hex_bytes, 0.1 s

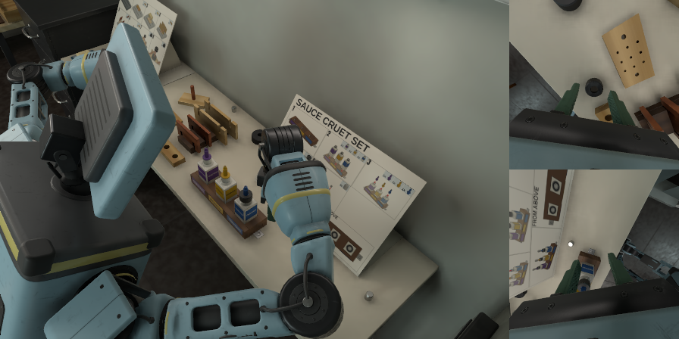R 59 724 549, -1 100 0, -31 0 -95, 50. L -360 857 1020, 0 100 0, 100 0 -10, 53. Base. Camera 897, 1 73 68, 100 -1 0

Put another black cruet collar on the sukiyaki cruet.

8008008008008008008B67FA7FE827800800800842800800800
